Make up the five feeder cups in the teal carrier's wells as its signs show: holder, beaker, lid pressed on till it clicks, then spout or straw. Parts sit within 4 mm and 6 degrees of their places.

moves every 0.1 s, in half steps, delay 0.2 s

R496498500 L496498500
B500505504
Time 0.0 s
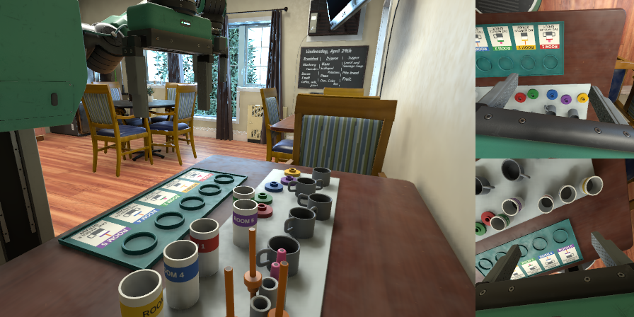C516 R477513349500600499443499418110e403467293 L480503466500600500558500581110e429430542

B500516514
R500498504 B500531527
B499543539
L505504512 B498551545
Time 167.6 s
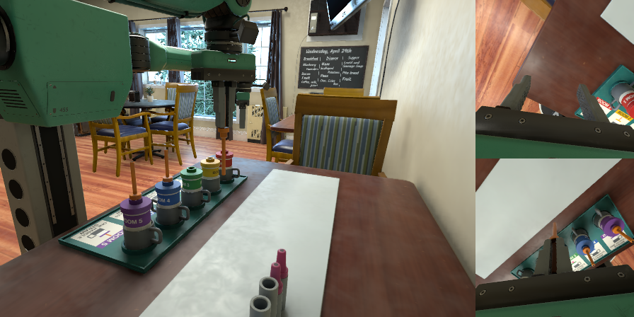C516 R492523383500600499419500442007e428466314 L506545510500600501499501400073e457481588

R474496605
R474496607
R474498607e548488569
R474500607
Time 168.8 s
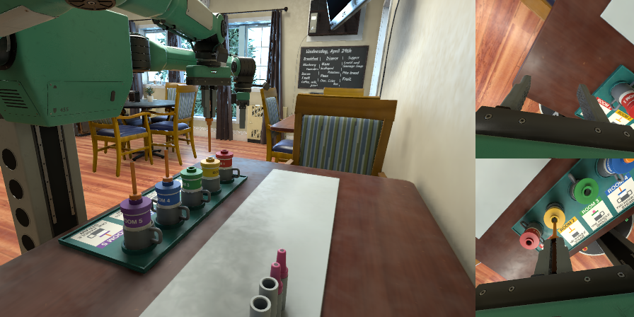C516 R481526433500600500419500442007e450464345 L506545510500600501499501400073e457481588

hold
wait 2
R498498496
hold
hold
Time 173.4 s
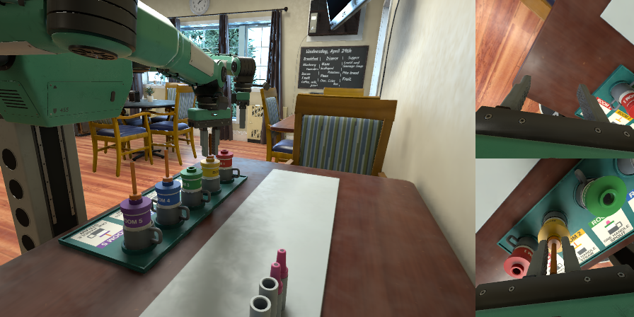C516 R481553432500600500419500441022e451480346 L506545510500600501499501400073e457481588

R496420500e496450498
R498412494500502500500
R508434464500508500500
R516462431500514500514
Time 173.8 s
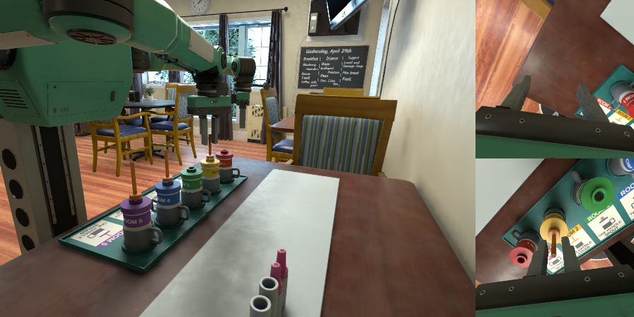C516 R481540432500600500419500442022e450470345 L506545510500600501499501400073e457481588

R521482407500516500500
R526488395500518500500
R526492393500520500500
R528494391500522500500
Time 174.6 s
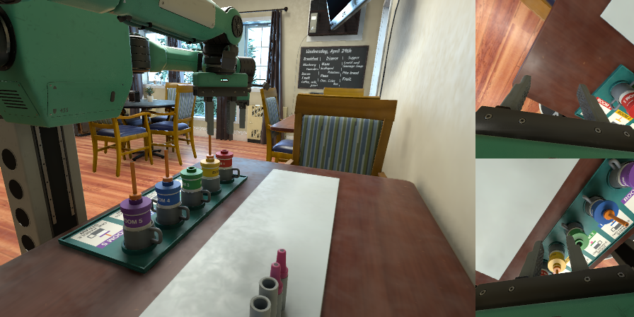C516 R492531394500600500407500464036e433469319 L506545510500600500499500400073e457481588

R528500393498520500500
R528500393500520500500
R526500391500520498500
R526504391500522498500
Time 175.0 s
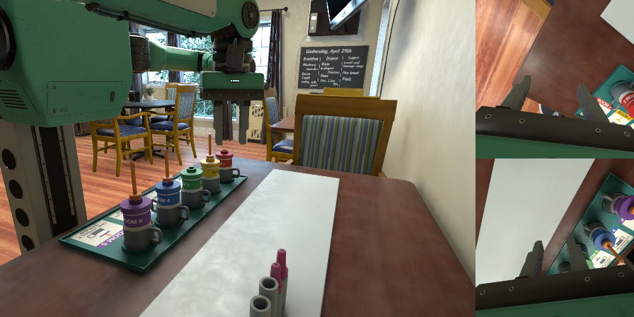C516 R498531370499600500402500479036e425469311 L506545510500600501499501400073e457481588

R526506391500522500500
R526508393500520500500
R528512393498520500500
R526516395498520500500
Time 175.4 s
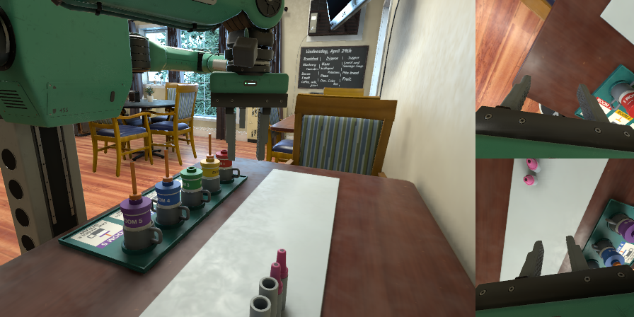C516 R505532346500600501400500495036e420471306 L506545510500600501499501400073e457481589

R523524403500518498500
R518534419500518498500
R511558452498518500500e512526507
R505576484498516500500e514530509
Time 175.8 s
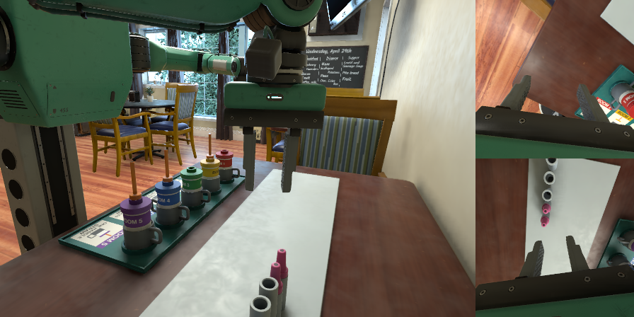C516 R510537325500600501400500509036e419475305 L506545510500600501499501400073e457481589

R500572500500512498500
R498554502500508498500
R496528500
R496508500500502500500
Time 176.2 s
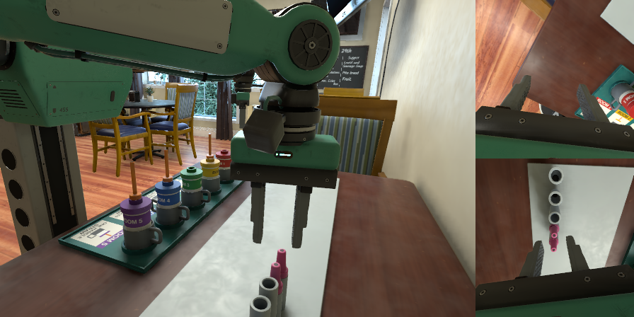C516 R512552321500600500402500520036e420481306 L506545510500600501499501400073e457481589

hold
hold
hold
hold
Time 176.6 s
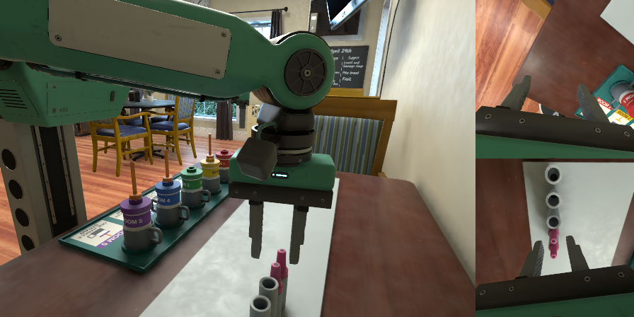C516 R512554321500600500402500521036e420482306 L506545510500600501499501400073e457481589

R498498500
R498498502
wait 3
R500522498
R502544498
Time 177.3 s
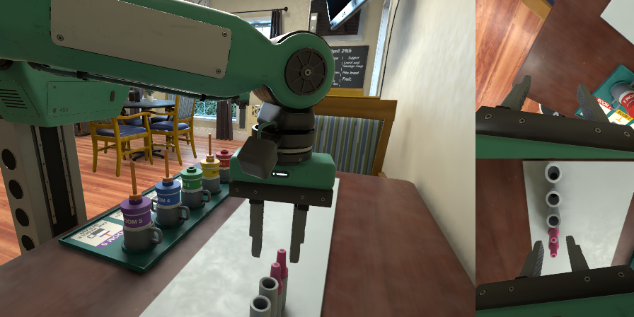C516 R512554321500600500402500521036e420482306 L506545510500600501499501400073e457481589

R500550498
R498540500
R496520500
R496506500
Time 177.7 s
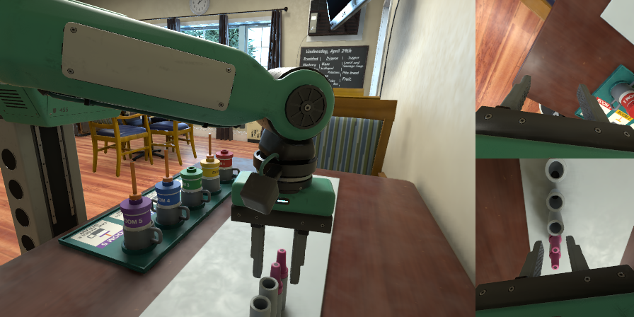C516 R512563321500600500402500521036e422487307 L506545510500600501499501400073e457481589

hold
R498498498500500500473
hold
hold
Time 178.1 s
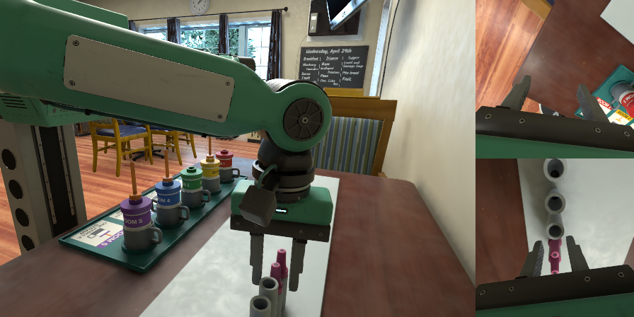C516 R512564321500600500402500521032e422487308 L506545510500600501499501400073e457481589

hold
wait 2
R498474500
R496446500
R496426500
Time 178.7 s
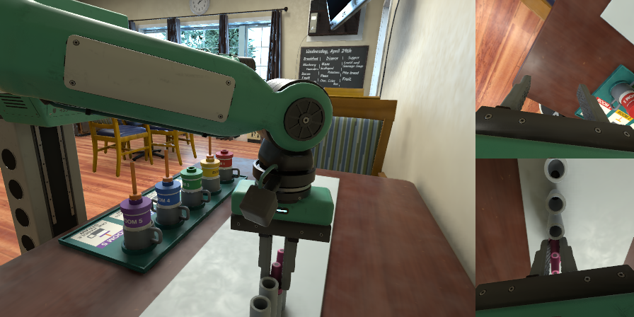C516 R512564321500600500402500521015e422486307 L506545510500600501499501400073e457481589

R496420506
R487434527
R473456553
R462470574
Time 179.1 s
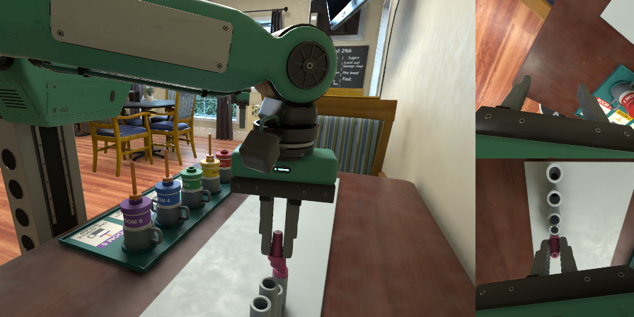C516 R512548322500600500402500521015e420479306 L506545510500600501499501400073e457481589

R457478586500500500500e492480496
R455484592
R455488594
R455490594
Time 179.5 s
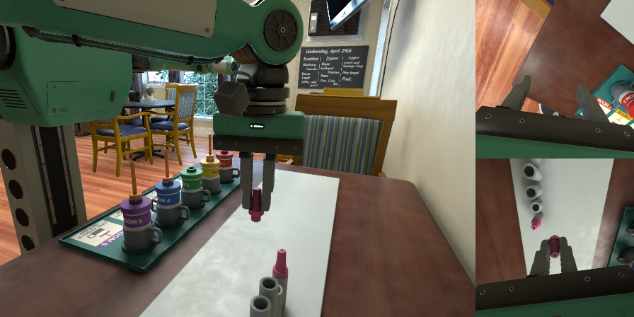C516 R504543339501600500402501521015e417475304 L506545510500600501499501400073e457481589

R455490592
R455492594
R455494592
R455496592
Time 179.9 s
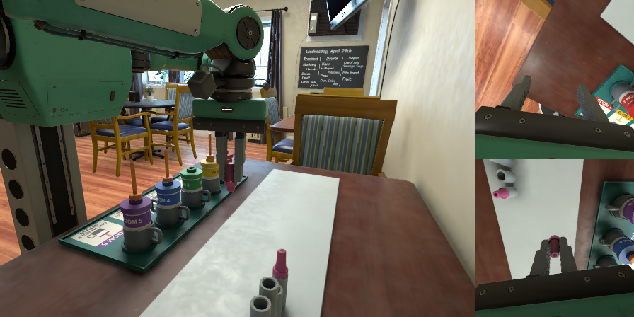C516 R495541359501600500402501521015e419473306 L506545510500600501499501400073e457481588

R455496592
R455496594e536492532
R455498594e540488538
R455500594500500500500e542496540
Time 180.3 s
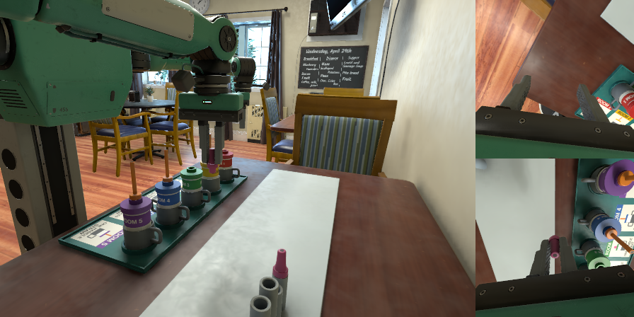C516 R485540380500600500402500521015e425472311 L506545510500600501499501400073e457481588

R455502592e544500544
R457506588
R462512578
R473520553
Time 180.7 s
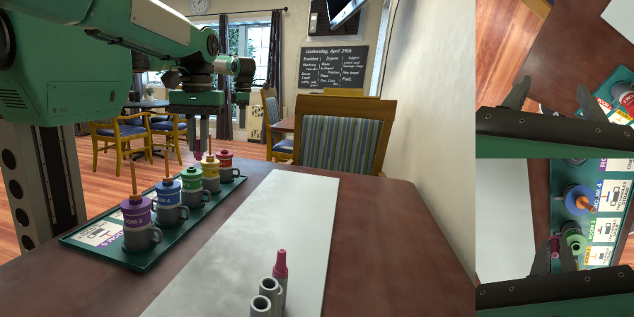C516 R476541400500600500402500521015e434471320 L506545510500600501499501400073e457481588

R485526525
R492518506
hold
R498498500
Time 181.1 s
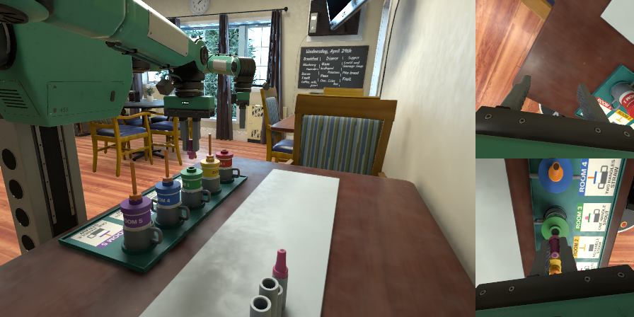C516 R471545410500600500402500521015e438474324 L506545510500600501499501400073e457481588

hold
R498500500
R500512498
R500524496
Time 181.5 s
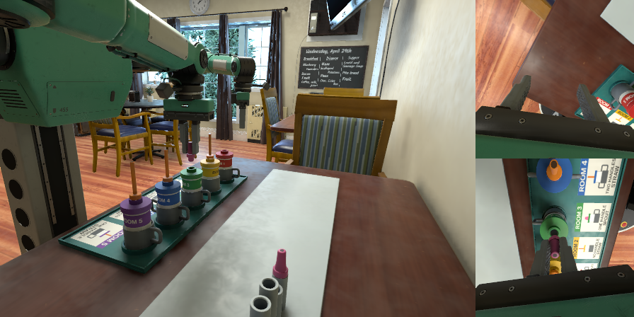C516 R471546410500600500402500521015e438474324 L506545510500600501499501400073e457481588

R500524498
R498518498
R496518498
R496522498
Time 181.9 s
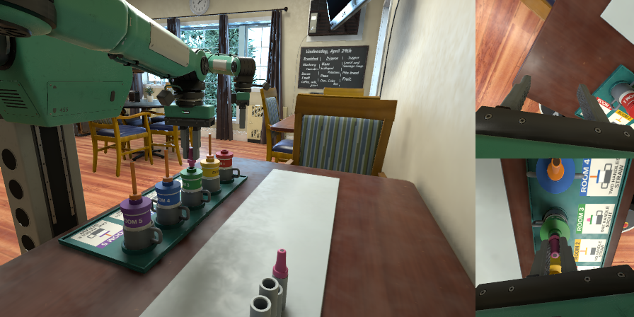C516 R472550410500600500402500521015e439477325 L506545510500600501499501400073e457481588

R498532496
R498528498
R498530496
hold
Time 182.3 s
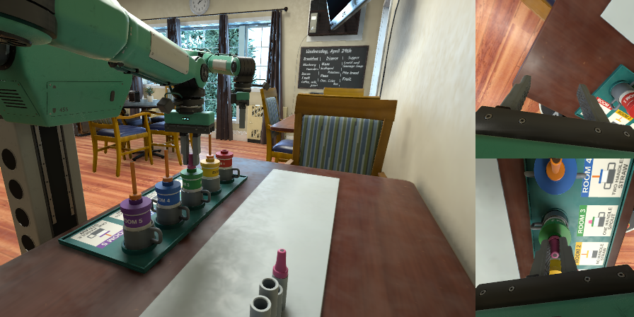C516 R471553410500600500402500521015e439478324 L506544510500600500499500400073e457481588

hold
hold
R496534496
R496538496
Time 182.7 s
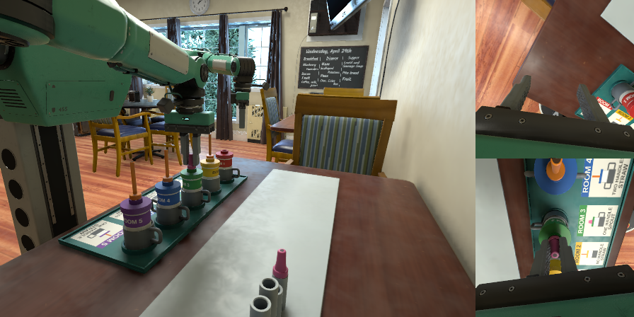C516 R471553410500600500402500521015e439479324 L506545510500600501499501400073e457481588

R496542496
R494546496
R494548496
hold
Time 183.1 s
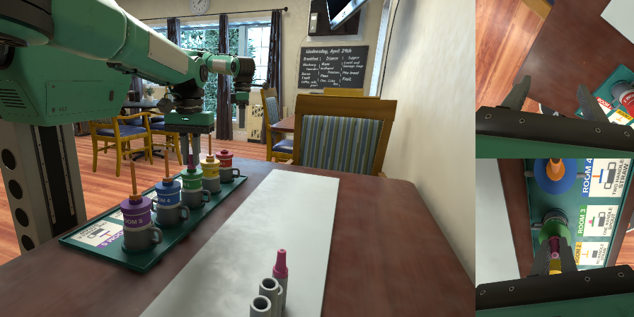C516 R471553410501600501402501521015e439479324 L506545510500600500499500400073e457481588

hold
R496522498
R496502498498500502515
R496498500
R496494502500500500500
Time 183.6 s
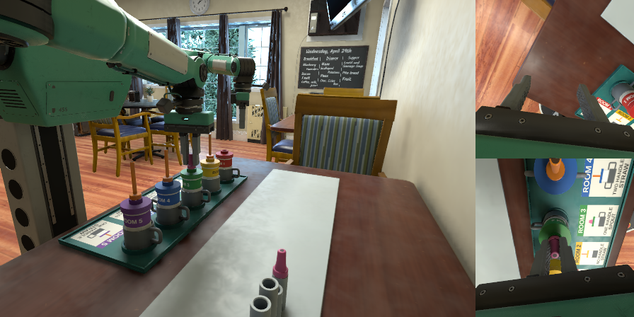C516 R471553410500600500402500521028e439479324 L506545510500600501499501400073e457481588

hold
R496490500
R498470498
R500450494
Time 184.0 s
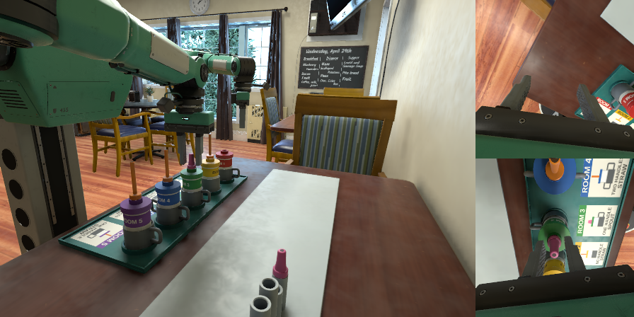C516 R471552410500600500402500521030e439478325 L506544510500600500499500400073e457481588

R507448480
R518460461500500500505
R532478432e468482464
R545492410
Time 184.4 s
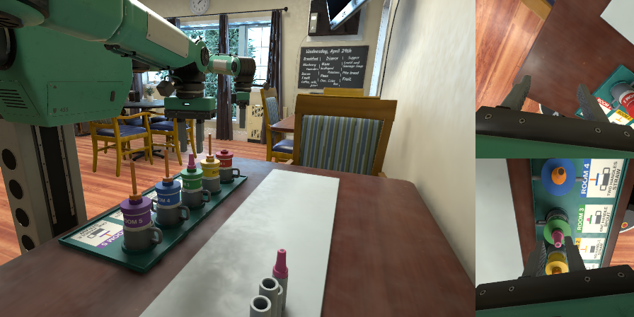C516 R473543406500600500402500521035e436473321 L506545510500600500499500400073e457481588

R549502403
R549506403
R549506403
R549508403
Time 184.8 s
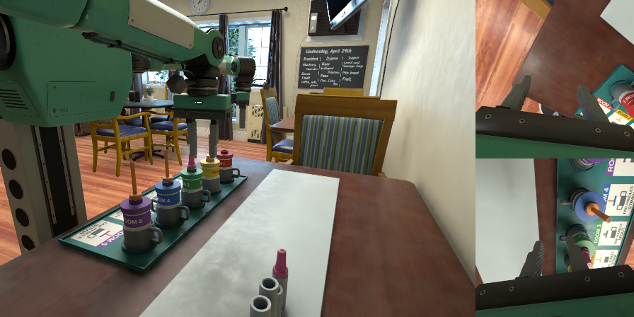C516 R484542386500600500402500521035e428473313 L506545510500600501499501400073e457481588

R549510403
R549510403
R549510403
R549512405e498508498
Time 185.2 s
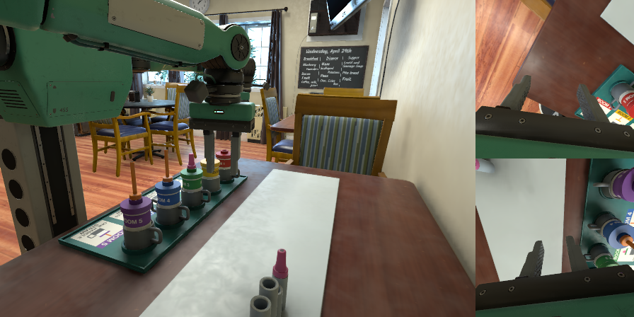C516 R496545365500600500402500521035e422475308 L506545510500600501499501400073e457481588

R549514405e502508500 Le502498498
R549514405500500498500
R549518407
R545524412
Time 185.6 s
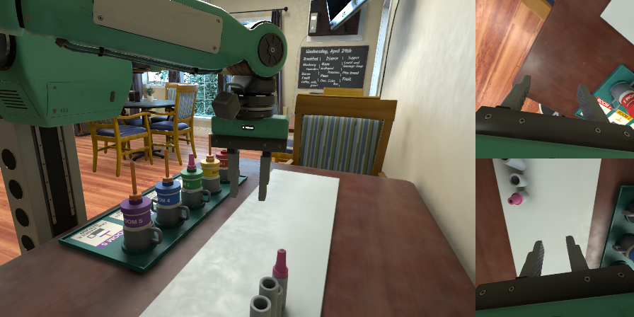C516 R507548344500600500402500521035e422477307 L506544510500600500499500400073e457481589

R534526434
R520524461
R507514484
R500504496
